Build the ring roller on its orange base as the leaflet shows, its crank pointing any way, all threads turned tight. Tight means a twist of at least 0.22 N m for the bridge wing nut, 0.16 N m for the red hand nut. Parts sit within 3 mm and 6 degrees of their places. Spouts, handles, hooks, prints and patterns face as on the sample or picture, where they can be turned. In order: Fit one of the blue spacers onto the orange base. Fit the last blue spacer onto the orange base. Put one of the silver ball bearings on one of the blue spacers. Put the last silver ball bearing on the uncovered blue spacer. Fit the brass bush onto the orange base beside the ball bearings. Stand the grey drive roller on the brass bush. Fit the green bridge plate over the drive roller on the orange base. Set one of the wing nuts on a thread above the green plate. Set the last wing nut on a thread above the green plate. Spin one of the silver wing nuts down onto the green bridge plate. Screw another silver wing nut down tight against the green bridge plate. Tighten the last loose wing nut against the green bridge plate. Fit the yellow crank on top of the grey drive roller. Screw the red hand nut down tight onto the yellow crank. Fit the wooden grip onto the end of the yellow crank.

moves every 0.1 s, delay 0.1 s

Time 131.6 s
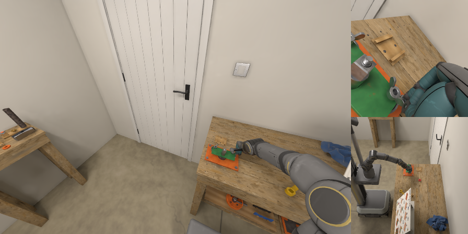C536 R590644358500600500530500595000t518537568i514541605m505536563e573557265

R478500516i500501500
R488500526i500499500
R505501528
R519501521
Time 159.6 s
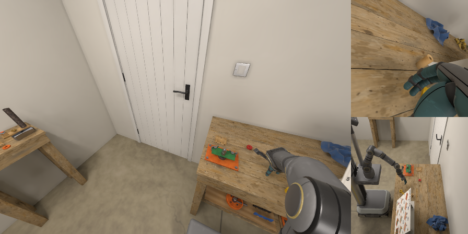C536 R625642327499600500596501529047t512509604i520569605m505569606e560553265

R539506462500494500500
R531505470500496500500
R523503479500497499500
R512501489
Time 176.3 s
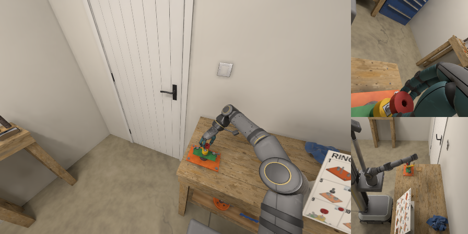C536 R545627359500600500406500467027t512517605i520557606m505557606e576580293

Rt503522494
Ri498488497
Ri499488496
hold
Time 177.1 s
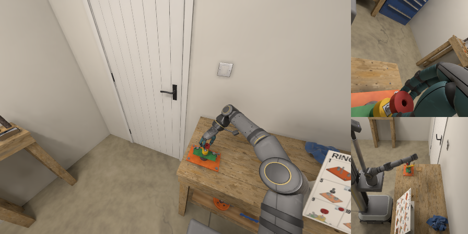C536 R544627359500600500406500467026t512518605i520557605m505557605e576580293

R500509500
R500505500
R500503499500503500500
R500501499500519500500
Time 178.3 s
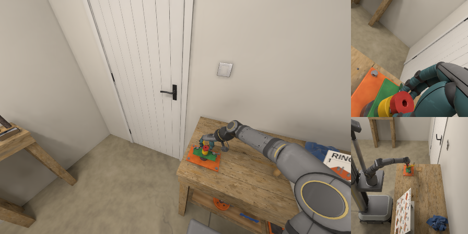C536 R544632359501600500422500562026t511518604i520557605m505557605e574560271

hold
hold
hold
hold
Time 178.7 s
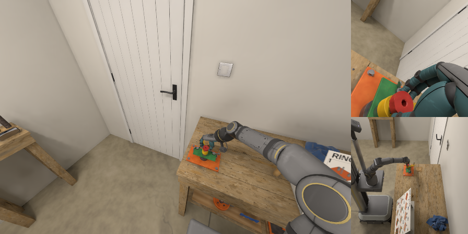C536 R544632359501600500424500565027t513518605i520557605m506557606e574560270

R498500500t503511498i499494499m499495499
R497501501500500501500t499500500i500499500m500499500
R495501504t500499500i500501500m500501500
R491501505t500499500i500502500m500502500
R483500503t501500500i500503500m500503500
R476500500t501502500i500504500m500504500
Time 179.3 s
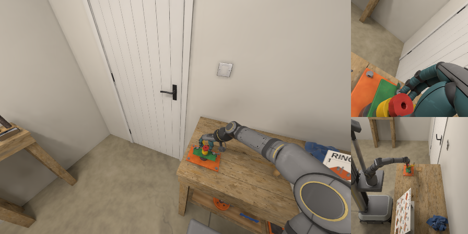C536 R543632360500600500425500566034t511511605i520558605m506558606e573560272

R472500504500499500500t503502500i500509500m500510500
R474500513t503501500i500513500m500514500
R485500522t500501500i500512500m500512500
R498500526
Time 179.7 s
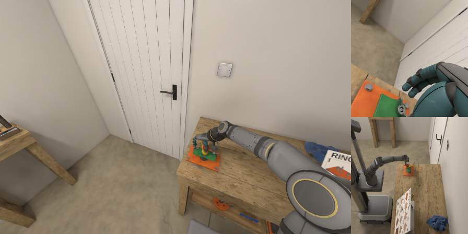C536 R534632361500600500425500566052t516503605i521567606m506568606e571560274

R513500521
R523500515t493499499
R527500501t492496499
R525501489t492491499
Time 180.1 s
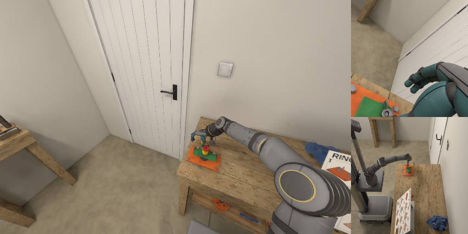C536 R536632369500600500425500566051t517511605i521574605m506574606e572564279

R515501479t496488499
R502500475t500489499
R489500479t503493500
R480500486t504497500
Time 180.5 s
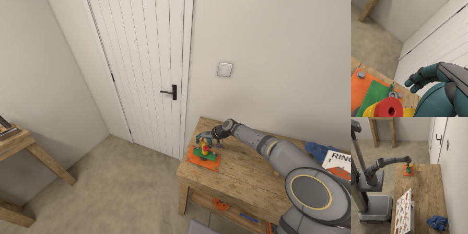C536 R541632363500600500424500565061t508501603i521574605m506574606e573562274

R477500499t504500501
R479499511t503503501
R488499521t501505501
R499500525t499507501
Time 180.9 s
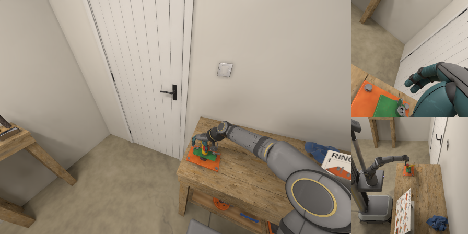C536 R534632361500600500424500565067t515495604i521574605m506574606e571560274

R513500522t495508500
R524501515t492506500
R528501502t491501500
R527502490t490495499
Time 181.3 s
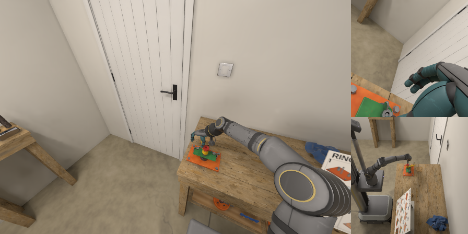C536 R536632369500600500424500565052t519510605i521574605m506574606e572564280

R517501479t494490499
R504501474t499487500
R490500478t502490500
R480500486t505494500
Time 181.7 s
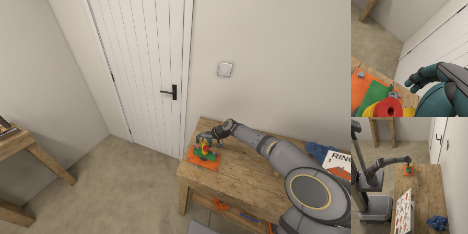C536 R541633363500600500424500565058t506504604i521574605m506574606e573562274

R477500499t506499500
R478500511t505502501
R487499521t504505501
R499500525t500507501
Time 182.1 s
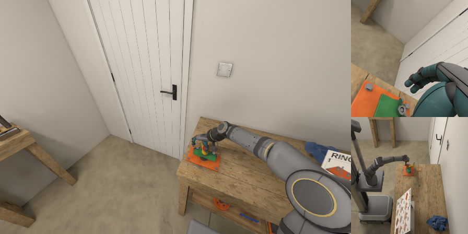C536 R534633361500600500424500565066t514495604i521574605m506574606e571560274

R513500522t496509501
R524501516t493506500
R528501503
R528501490t490495499
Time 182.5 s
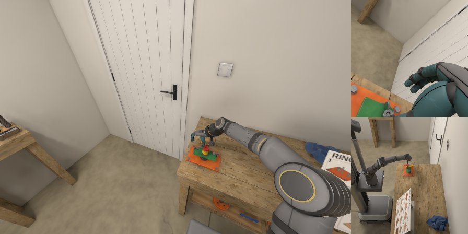C536 R535632368500600500424500565052t520510605i521574605m506574606e572564280

R519501478t492489499
R508501472t498485500
R501501479t502487500
R500500490t505492500
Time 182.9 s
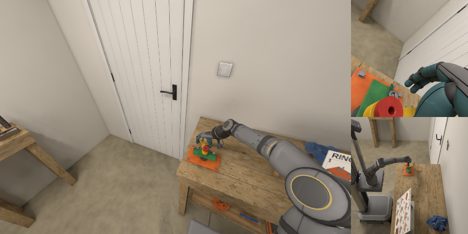C536 R542633363500600500424500565057t506505604i521574605m506574606e574562274

Rt504500501
Rt503504501
hold
R499500500t501503500
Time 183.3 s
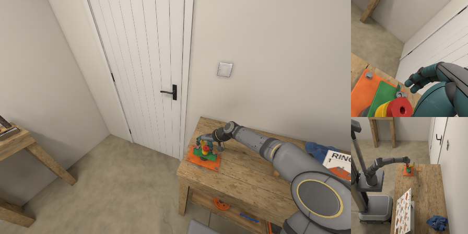C536 R542633361500600500424500565061t511500604i521574605m506574606e574561272

R490500498t501502500
R480500497
R475499502
R478499511
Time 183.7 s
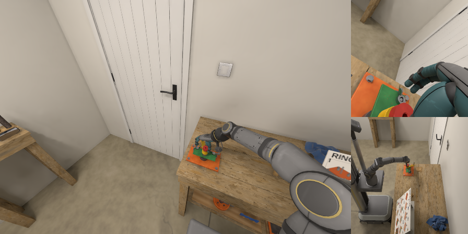C536 R539633360500600500424500565061t512501604i521574605m506574606e572560272

R488499521t499505500
R500500525t498505500
R513500522t495505500
R523501515t492503500
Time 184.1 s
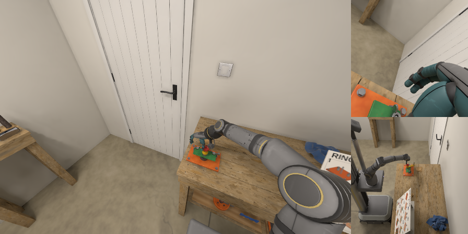C536 R533633365500600500424500565058t519504604i521574605m506574606e571563278

R527501501t492499500
R525501489t494494500
R515500479t497492500
R504500474t501490500
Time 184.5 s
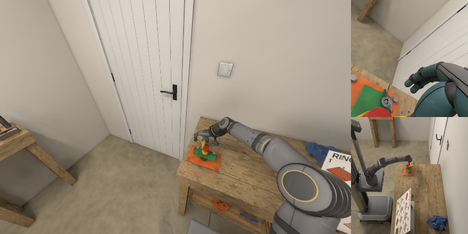C536 R540633368500600500424500565050t508512604i521574605m506574606e573564278

R490500478t504493500
R480500485t507495500
R476500498t508500500
R478500510t506504500
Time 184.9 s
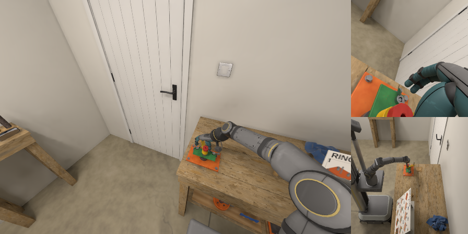C536 R539633360500600500424500565064t508498604i521574605m506574606e572560273

R487500521t503506500
R499500525t500505500
R513500521t497505500
R523500514
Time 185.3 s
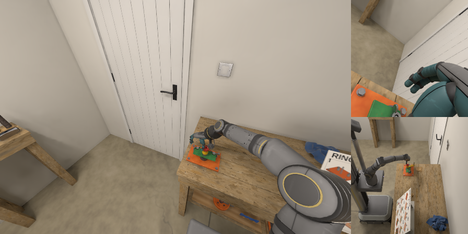C536 R533633366500600500424500565059t520503604i521574605m506574606e571563278

R528501501t492499500
R526502489t491493501
R517502478t493488501
R504501473t499487500
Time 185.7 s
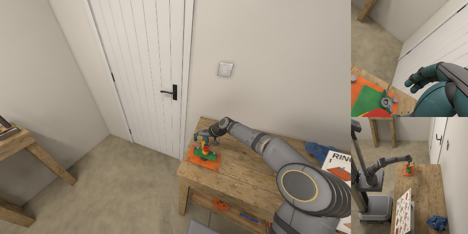C536 R540633368500600500424500565048t510514604i521574605m506574606e573564278

R489500477t503490500
R480500485t506494500
R477500499t506499500
R479500511t505503500
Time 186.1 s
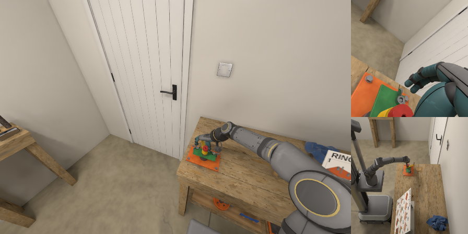C536 R538633360500600500424500565065t509497604i521574605m506574606e572560273

R488500520t502506500
R499500525t499507500
R513500521t496506500
R523500515t493504500
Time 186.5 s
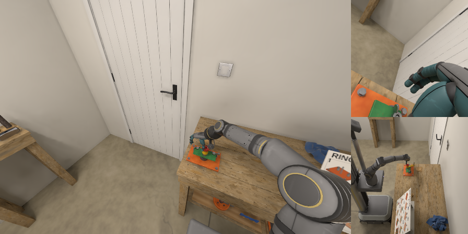C536 R533633365500600500424500565061t520501604i521574605m506574606e571563278

R528501502t491500500
R527502489t491494500
R519502477t494490500
R509501472t500488500
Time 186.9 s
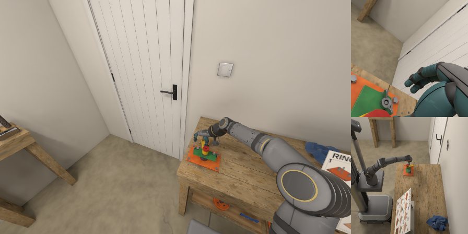C536 R540633368500600500424500565048t509513604i521574605m506574606e573564278

R502500479t503490500
Rt505494500
R501500498t504500501
Rt503503501
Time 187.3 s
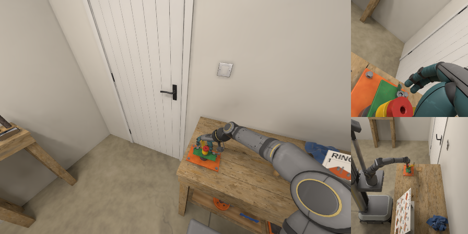C536 R542634361500600500424500565061t509500604i521574605m506574606e574561273

hold
R499500499
R490499498
R480498497
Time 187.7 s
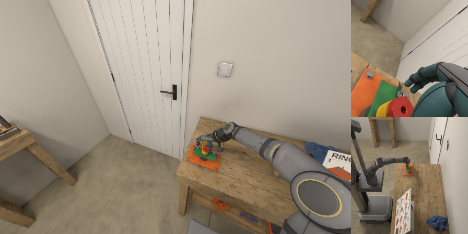C536 R542634360500600500424500565059t512503605i521574605m506574606e574561272

R475498503
R478498511t501504500
R488499521
R500500524t498505500
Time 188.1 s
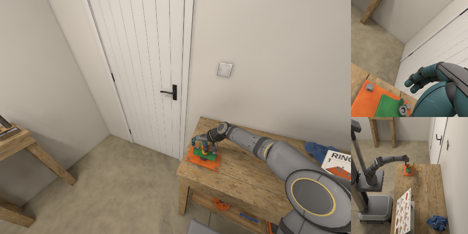C536 R534633361500600500424500565061t515501605i521574605m506574606e571560274

R513500521t495505500
R522500514t492503500
R527501501t491499499
R525501489t493494499
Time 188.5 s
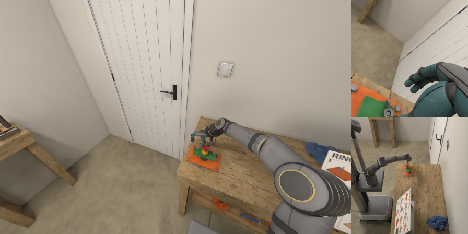C536 R536633368500600500424500565050t516511605i521574605m506574606e572564280

R516501479t496490499
R504500475t501488500
R490500478t504490500
R480500485t507494501
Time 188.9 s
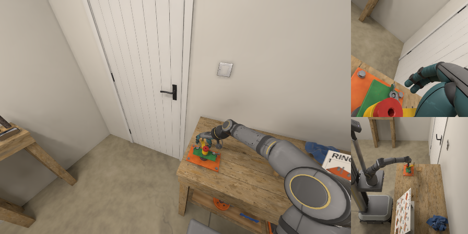C536 R541633363500600500424500565056t504505603i521574605m506574606e573562275

R477500498t508499501
R478500510t509503501
R487499520t506506501
R498500524t501508501
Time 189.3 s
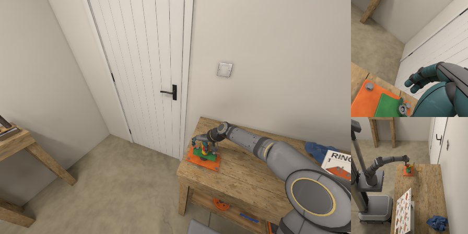C536 R534633361500600500424500565066t515496604i521574605m506574606e571561274

R512500521t497507500
R522501514t495505500
R527501502t493501500
R526501489t491495500
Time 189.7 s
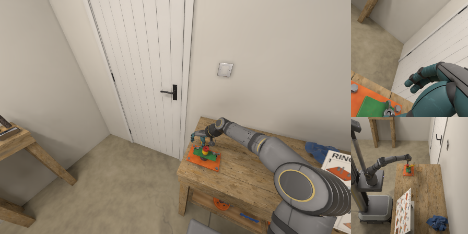C536 R535633368500600500424500565052t521510604i521574605m506574606e572564280

R519501478t491489500
R510502472t496483500
R502501477t502483500
Rt506489500
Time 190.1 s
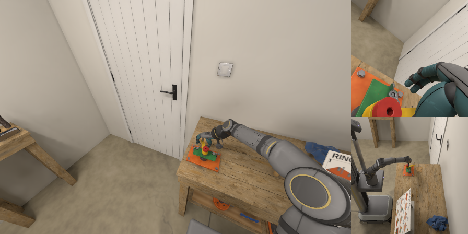C536 R542633363500600500424500565054t505508604i521574605m506574606e573562274

Rt505496500
Rt503502501
Rt502505501
R501500499500498500500i499498500m500497500
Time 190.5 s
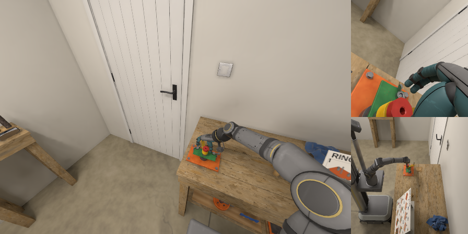C536 R542633360500600500424500565062t511499604i521574605m506574606e573561272

R503500498500485500500t501508500i499495500m500495500
R505500497500470500500t501510500m500495500
R506499496500455500500i500495500m500494500
R506499496500445500500t500503500i500495500
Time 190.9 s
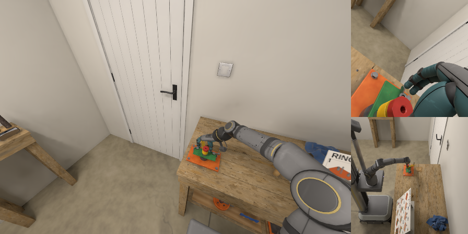C536 R542633360500600500414500551050t513508605i520570605m506570606e577563275

R504500497500440500500t500502500i500498500m500497499
R503501498499443500500t500510498i500494499m499494498
R502501499499461500500t500501500i500498500m500497500
Rt500504500i500495500m500496500
